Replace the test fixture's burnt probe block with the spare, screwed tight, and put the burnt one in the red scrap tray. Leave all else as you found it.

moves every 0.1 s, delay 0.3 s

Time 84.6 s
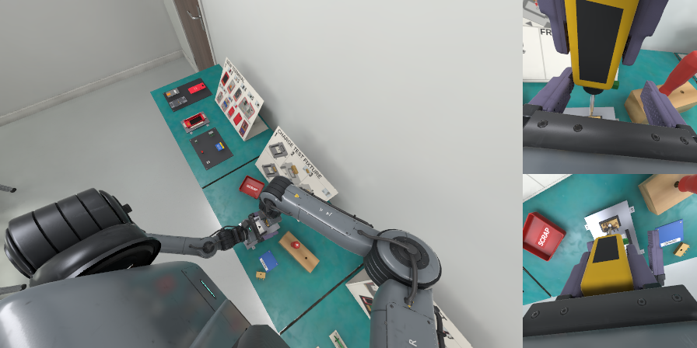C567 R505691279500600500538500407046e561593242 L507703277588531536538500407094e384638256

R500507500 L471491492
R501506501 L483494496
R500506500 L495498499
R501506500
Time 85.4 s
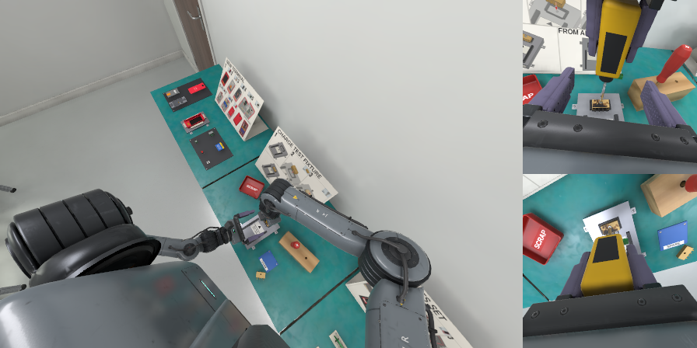C567 R505697279500600500538500407046e559596241 L493699274588531536538500407094e373630257

hold
hold
hold
R500507499
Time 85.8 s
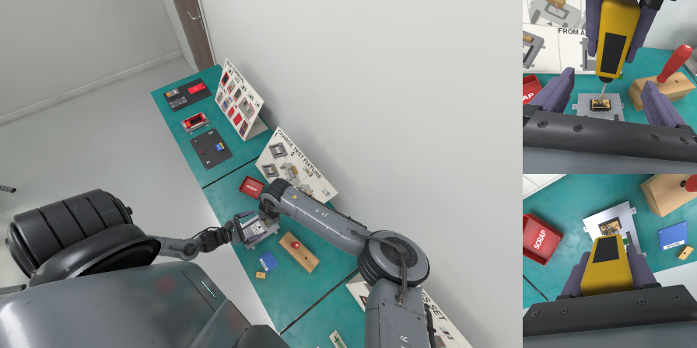C567 R505697279500600499538499407046e559596241 L493699274588531536538500407094e373630257

hold
R500507499
hold
R500507499
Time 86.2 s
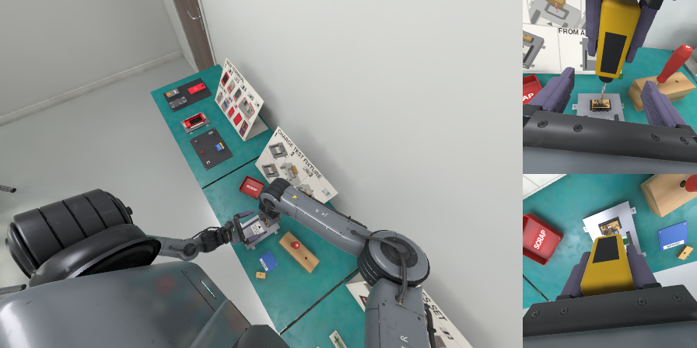C567 R505697280500600499538499407046e559596242 L493699274588531536538500407094e373630257

hold
R500507499
hold
R500507499
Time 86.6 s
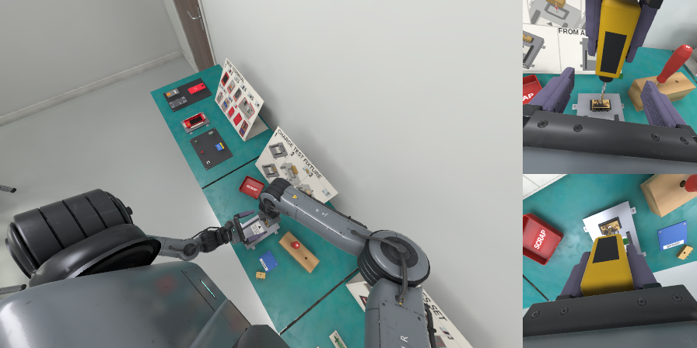C567 R505696280500600499538499407046e559596242 L493699274588531536538500407094e373630257

hold
R500507499
hold
R500507499
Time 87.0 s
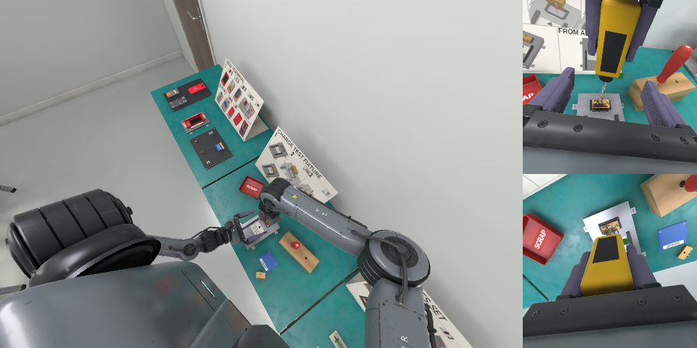C567 R505696280500600499538499407046e559595242 L493699274588531536538500407094e373630257

hold
R500507499
hold
R500507499
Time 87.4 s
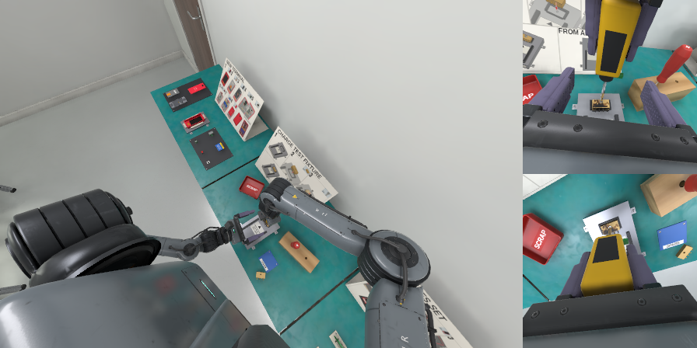C567 R505696280500600499538499407046e559595242 L493699274588531536538500407094e373630257

hold
R500507499
hold
hold
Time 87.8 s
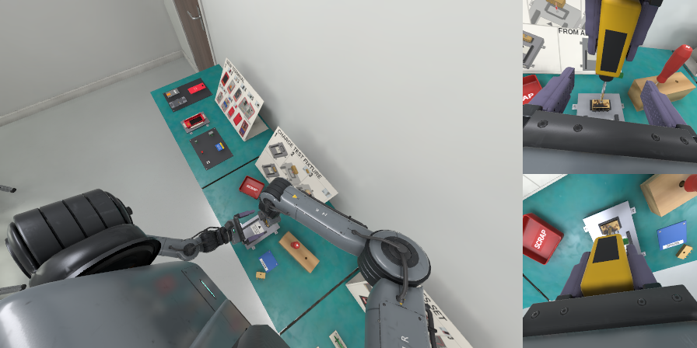C567 R505696280500600499538499407046e559595242 L493699274588531536538500407094e373630257

R500507499
hold
hold
hold
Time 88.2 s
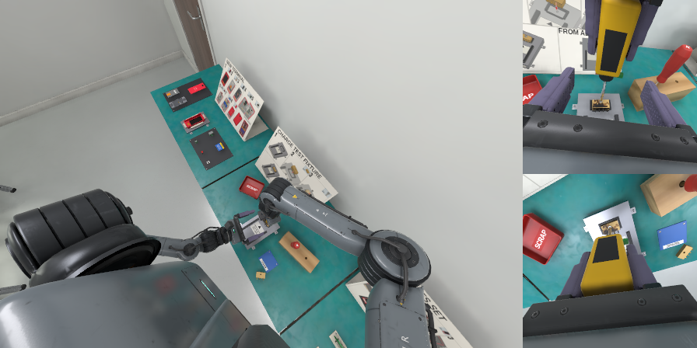C567 R505696280500600499538499407046e559595242 L493699274588531536538500407094e373630257

hold
hold
hold
hold
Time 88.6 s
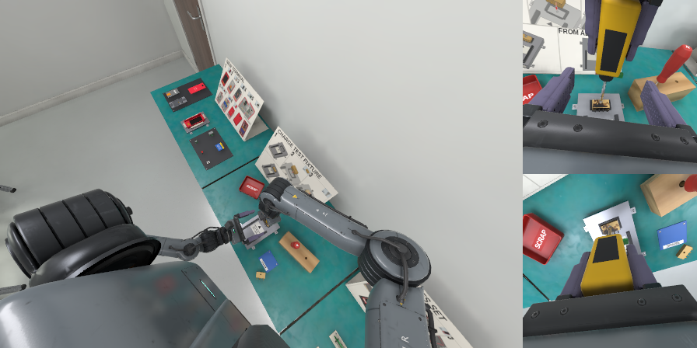C567 R505696280500600499538499407046e559595242 L493699274588531536538500407094e373630257

R500506499
R500501499
R500494499
R500486500
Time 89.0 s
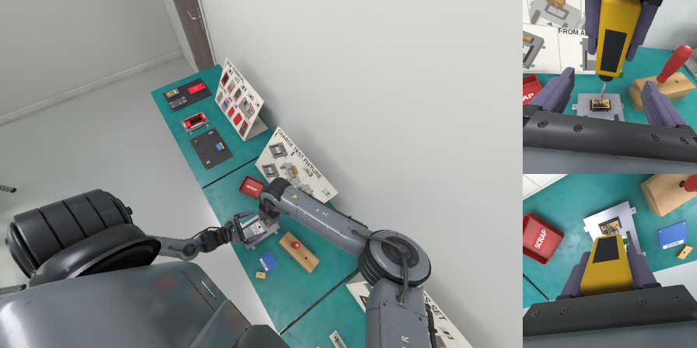C567 R505696280500600500538500407046e559595242 L493699274588531536538500407094e373630257

R500481500
R501487500
hold
R500500500
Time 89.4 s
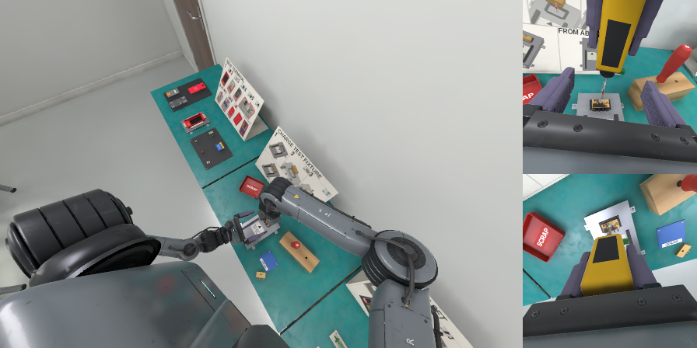C567 R505691279500600500538500407046e561593242 L493699274588531536538500407094e373629257

hold
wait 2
R504497489
R509494476e518493492 L501501500500500500495
R514492466e523484491 L503507501498499504500
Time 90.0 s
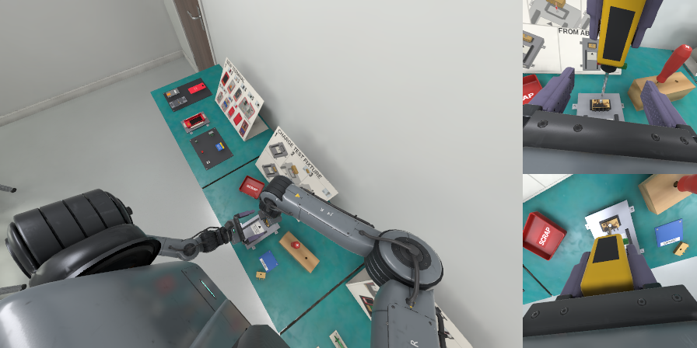C567 R505690279500600500538500407046e561592242 L493699274588531536538500407094e373630257

R516491460e526485487 L506515503495497509487
R517491457e528490482 L508520504493496512500
R517491456499501500500e527493480 L509524504492496515492
R517491457e525495479 L509525504492496516500
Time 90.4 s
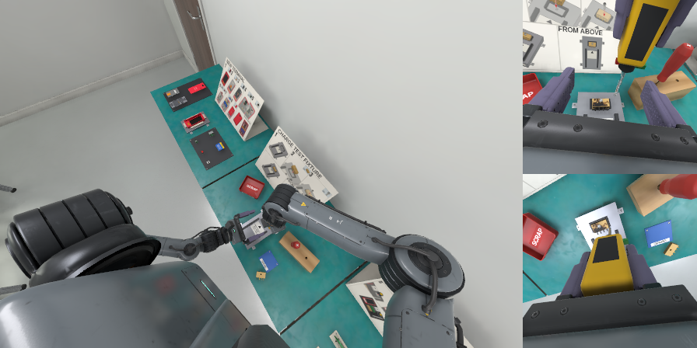C567 R509687268500600501538501407046e571587237 L494701274586536536539500408086e375631256

R517491458e524495478 L510525505492496516492e519514500
R516492459e523495477 L509525503492496516500e522515511
R515492462e520495478 L509525504492496516493e524515519
R512493471e515496482 L508524504491496516500e526514519
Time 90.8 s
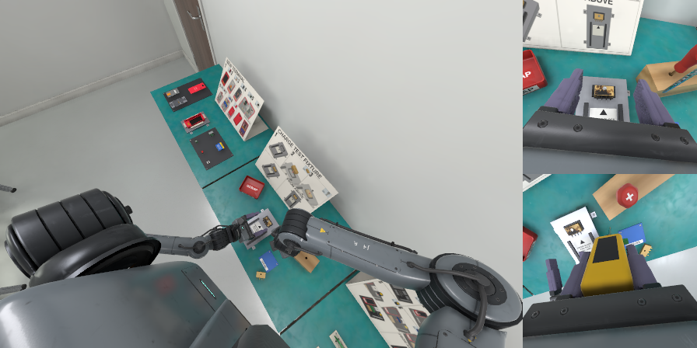C567 R517683248500600500537500407046e582585227 L498711276573558536545498411066e382636255

R508495480e510497488 L508522503492496515496e526512516
R503498490e504498494 L505518503494496512500e522509512
Re501499499 L504512502496497508500e515506508
L501506501498499504500e507503504
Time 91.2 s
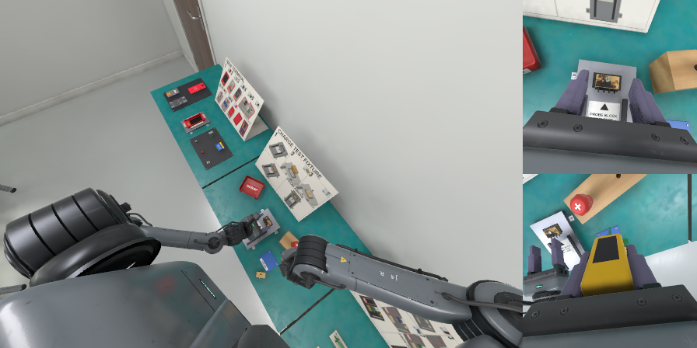C567 R523680233500600500537500407046e589583219 L502722278554578531551499414053e393643263

R500499500
hold
hold
L504507502e506502507
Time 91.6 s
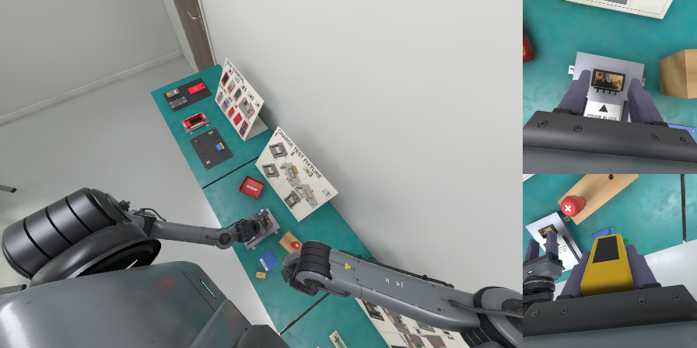C567 R523680232500600500537500407046e590583219 L503727278545584529553500416054e397644265

L507515504e512503513
L508515505e512504509
L506512503
L503507501
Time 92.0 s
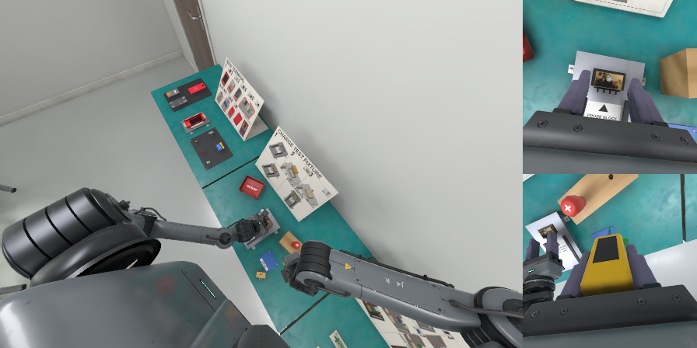C567 R523680232500600500537500407046e590583219 L504729279545584529553500415054e400645268

hold
hold
L500500500500500500460
L500500500500500500460
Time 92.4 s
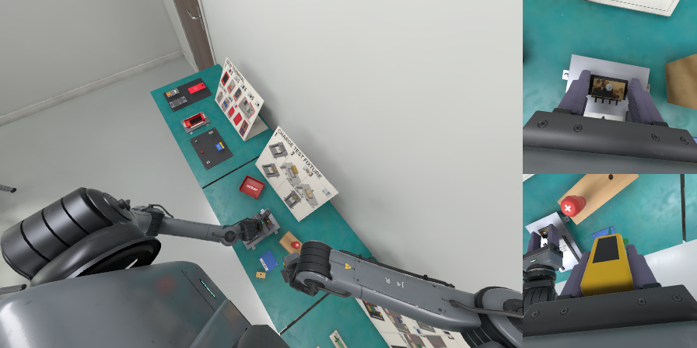C567 R523680232500600500537500407046e590583219 L507733280545584529553500415054e402646268

L500500500500500500460
L500500500500500500460
L500500500500500500490
L500500500500500500490
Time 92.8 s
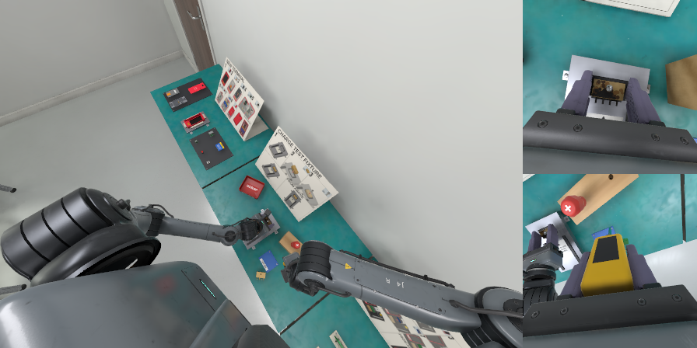C567 R523680232500600500537500407046e590583219 L507733280545584529553500415043e402646268

L500498500500500500490
L500487501
L498475504
L492473518500497500500
L486479533500493500500
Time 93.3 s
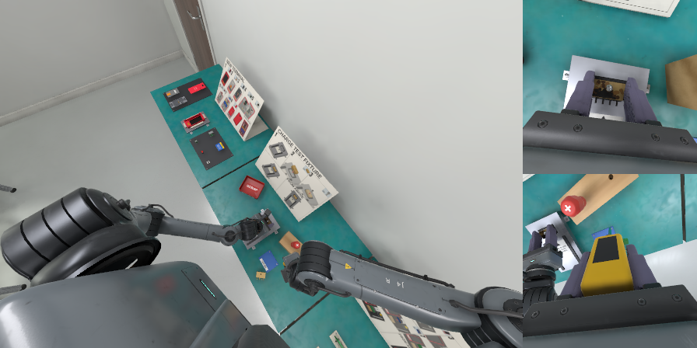C567 R523680232500600500537500407046e590583219 L507731280545584529553500415043e401645269

L482489543500491500500e485491509
L480499547500491500500e488492507
L479503547500491500500e491493508
L479504548500490500500e493493509
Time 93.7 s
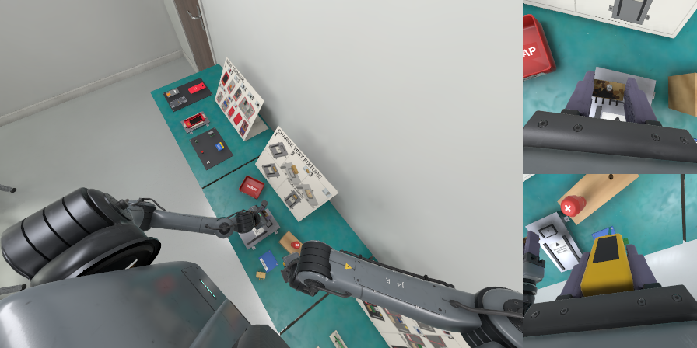C567 R523680232500600500537500407046e590583219 L501722293543584533561500421043e394641273

L479504548500490500500e495494509
L479504547500491500500e497496508
L481508543500491500500
L484515537500492500500
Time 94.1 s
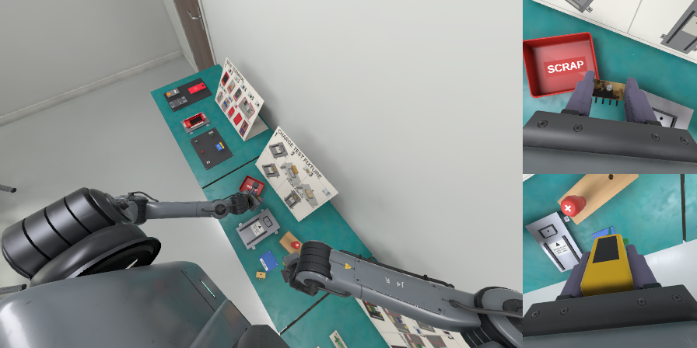C567 R523680232500600500537500407046e590583219 L492724315537584538572500430043e391639277

L491524523
L496529508
L499525500
L500517499500499500512
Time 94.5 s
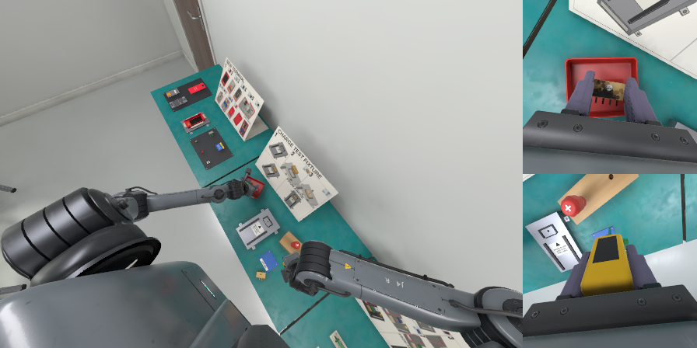C567 R523680232500600500537500407046e590583219 L485731330533585542579500438043e393639280

L500508501
hold
hold
L500501499
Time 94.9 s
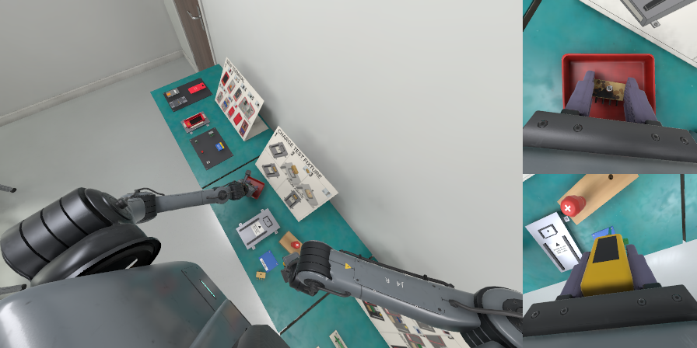C567 R523680232500600500537500407046e590583219 L485738331533584542579500439043e397641279

hold
L501499500
L501495502499500501500
L501491503
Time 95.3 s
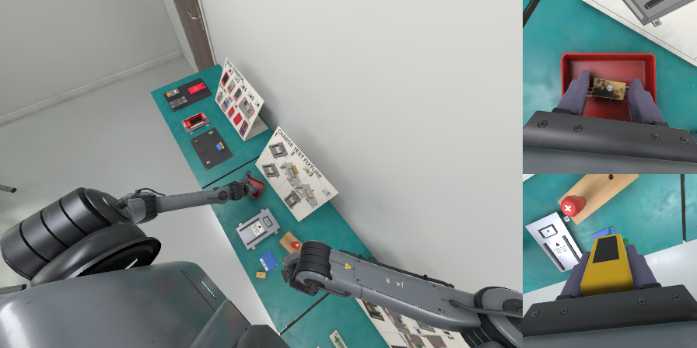C567 R523680232500600500537500407046e590583219 L485739330533585542579500439055e398641279

L501493503499500501500
hold
hold
hold
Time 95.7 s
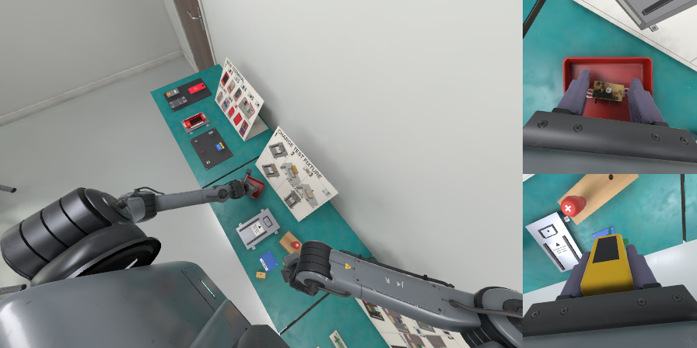C567 R523680232500600500537500407046e590583219 L485736331532586541579500439055e397641280

L500500500500500500460
L500500500500500500460
L500500500500500500460
hold
L500500500500500500460
L500500500500500500462
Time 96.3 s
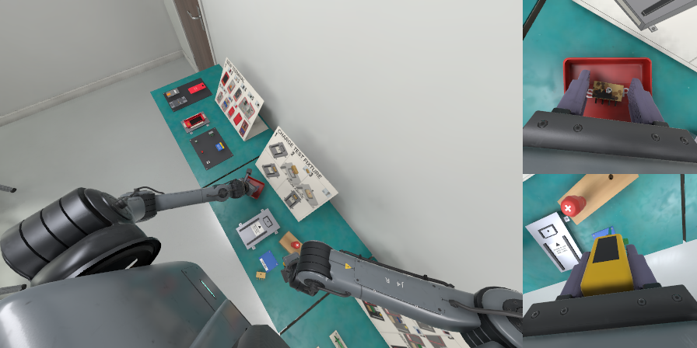C567 R523680232500600500537500407046e590583219 L485736331532586541579500439053e397641280

hold
hold
L500498500
L501487500e494498498
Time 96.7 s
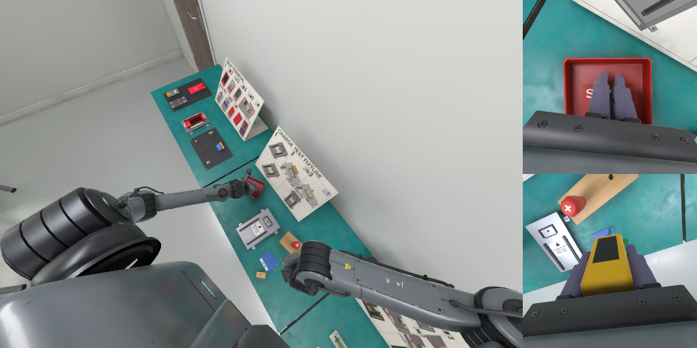C567 R523680232500600500537500407046e590583219 L485736331532586541579500439008e397641280

L501475498e488495498
L501470487e483492497
L501472475e483493494
L502484461e487496490
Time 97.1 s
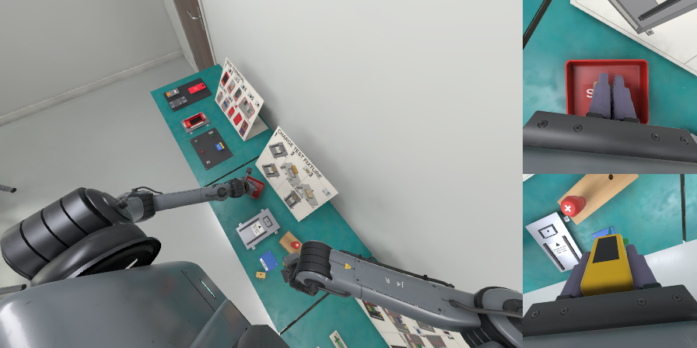C567 R523680232500600500537500407046e590583219 L486730331531586541579500439008e394639280

L503495452e493500487
L504499449e497502486
L504499450e500504486
L503500451500501500500e502505484
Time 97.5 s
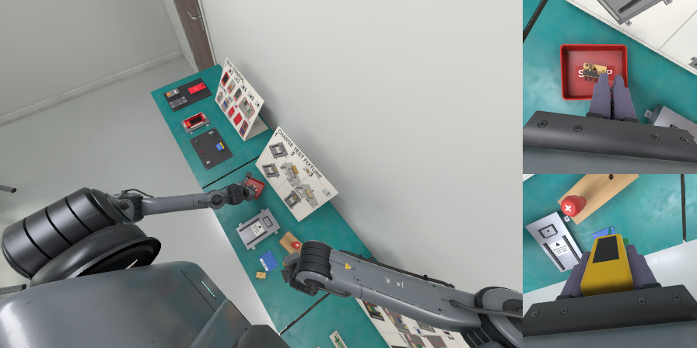C567 R523680232500600500537500407046e590583219 L486722315532586541579500439008e388638276

L503500450
L503499450
L503499450
L503500450
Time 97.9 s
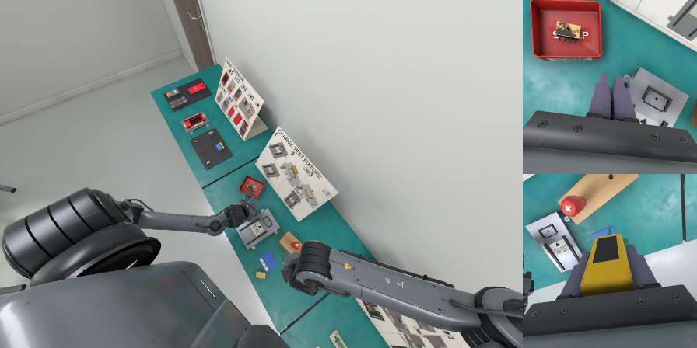C567 R523680232500600500537500407046e590583219 L487722293532586540579500438008e389640269

L503500451
L503500453
L503502456
L502506467
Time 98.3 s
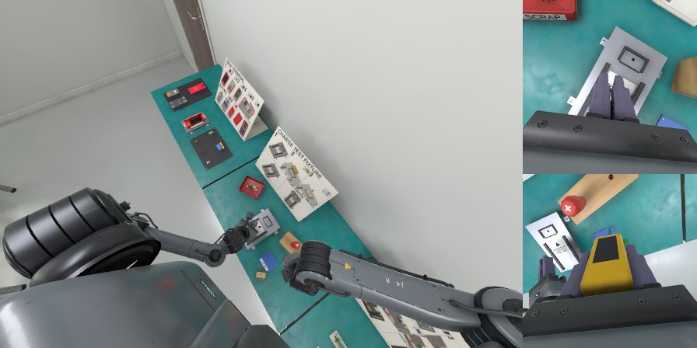C567 R523680232500600500537500407046e590583219 L488722270532586540578500438008e393643259

L502508481
L501506493
hold
hold
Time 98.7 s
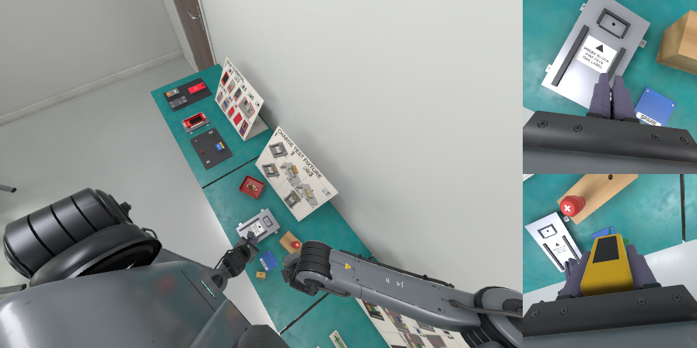C567 R523680232500600500537500407046e590583219 L489724256532586541579500438008e398645249

hold
B498498503
B495492513
B491483527
B486474540
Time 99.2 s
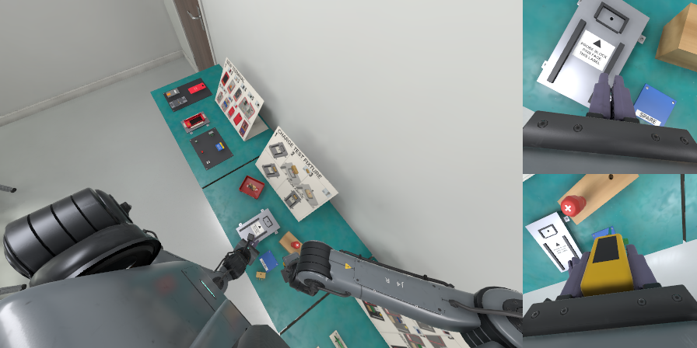C567 R523680232500600500537500407046e590583219 L489724255532586540579500438008e398645249

B483467552
B480461561
L501500499501500500500 B478457567
L501500499 B477455571
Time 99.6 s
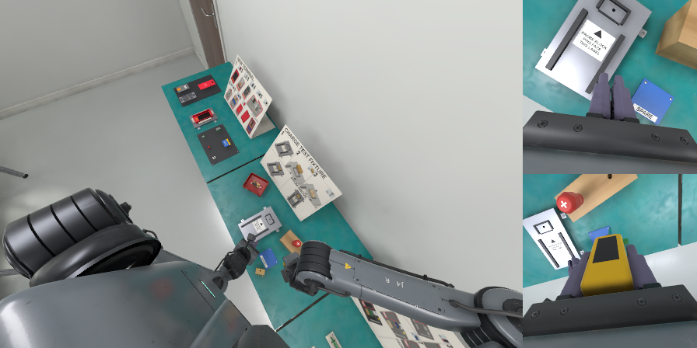C567 R523680232500600500537500407046e590583219 L489724255532586540578500438008e397645245

B478455572
B479456569
R501499501 B480460563
B482465555
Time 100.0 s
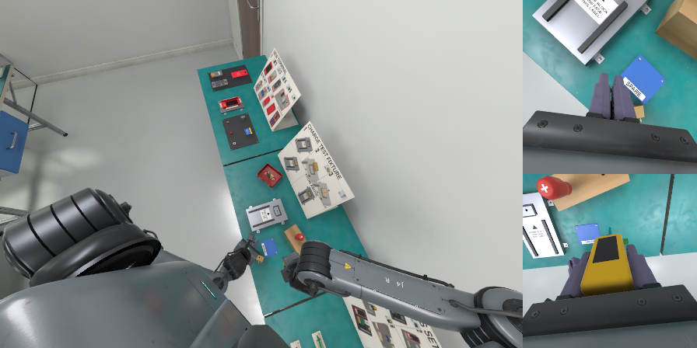C568 R523680232500600500537500407046e590583219 L489724255532586541578500438008e398645244

B485472546
B489480534
B493488519
B498496506
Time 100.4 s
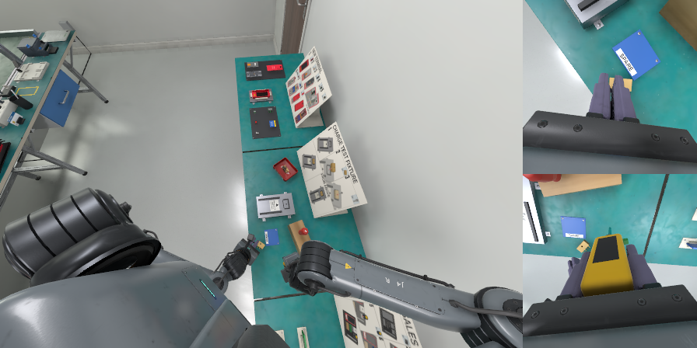C568 R523680231500600500537500407046e590583219 L489724255532585541579500438008e398645246

hold
hold
hold
hold
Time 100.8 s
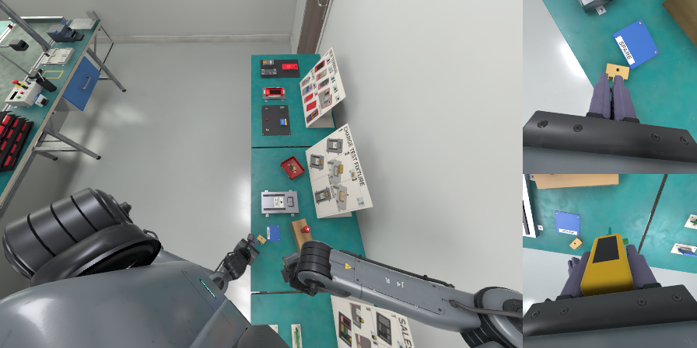C568 R523680231500600500537500407046e590583219 L489724255532585541579500438008e398645249

hold
L507505503
L513510506
L518513509
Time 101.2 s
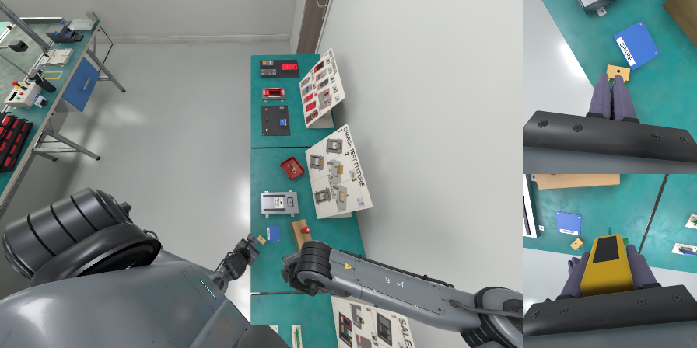C567 R523680232500600500537500407046e590583219 L489724255532585541579500438008e398645249

L518514509
L514512507499500500500
L508509503
L503507501
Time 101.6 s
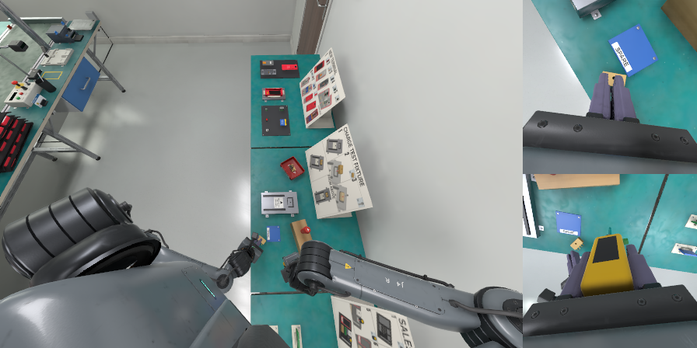C567 R523680232500600500537500407046e590583219 L495729258532585541579500438008e404648249

L501505500
L501504500
L500504500
L500503500
